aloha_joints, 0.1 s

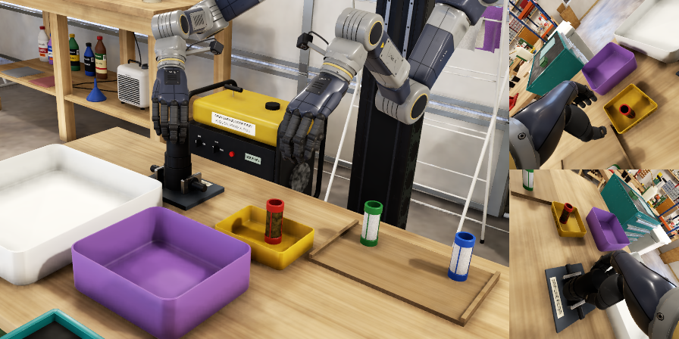R joints 72 57 -85 90 72 -60 -26, 503 -276 940, -1 0 -100, 78 62 0, 41, tips 16 20 124, 21 76 126, 3 76 126, -13 68 122, -28 70 110. L joints -27 38 16 87 -8 -87 -5, 576 59 1008, 0 -1 -100, -97 23 0, 56, tips 15 -11 125, 21 -83 126, 3 -82 126, -13 -83 121, -27 -84 109. Torso joints 660. Base. Camera 1532 509 1429, -79 -45 -41, -51 86 5
[-0.466, 0.667, 0.280, 1.524, -0.138, -1.516, -0.082, 0.59, 0.015, -0.011, 0.125, 0.021, -0.083, 0.126, 0.003, -0.082, 0.126, -0.013, -0.083, 0.121, -0.027, -0.084, 0.109, 1.254, 0.996, -1.487, 1.576, 1.263, -1.055, -0.454, 0.43, 0.016, 0.020, 0.124, 0.021, 0.076, 0.126, 0.003, 0.076, 0.126, -0.013, 0.068, 0.122, -0.028, 0.070, 0.110, 0.660, 0.000, 0.000, 0.000]

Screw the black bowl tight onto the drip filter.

[-0.466, 0.666, 0.280, 1.524, -0.139, -1.515, -0.082, 0.59, 0.015, -0.011, 0.125, 0.021, -0.083, 0.126, 0.003, -0.082, 0.125, -0.013, -0.083, 0.122, -0.027, -0.085, 0.109, 1.285, 0.908, -1.512, 1.723, 0.851, -1.071, 0.117, 0.27, 0.018, 0.055, 0.112, 0.020, 0.054, 0.120, 0.004, 0.063, 0.122, -0.013, 0.068, 0.122, -0.028, 0.070, 0.110, 0.660, 0.000, 0.000, 0.000]
